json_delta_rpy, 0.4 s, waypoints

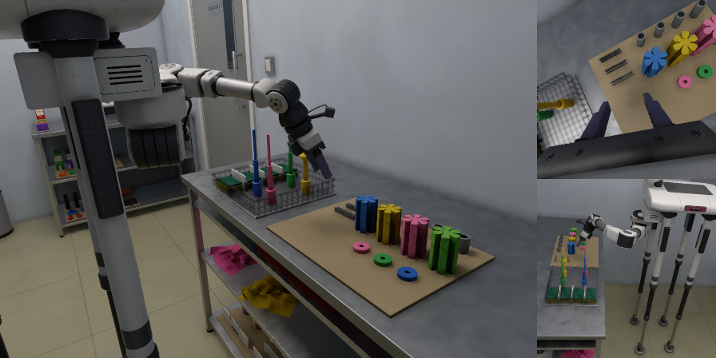R 653 -15 162, 43 -11 -89, -26 -97 0, 58. Base. Camera 66 -739 471, 47 81 -33, 85 -52 -5

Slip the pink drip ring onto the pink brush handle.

{"arm": {"position": {"x": -17.1, "y": -148.1, "z": -77.2}, "rotation": {"roll": -0.1, "pitch": 0.0, "yaw": -0.1}}}
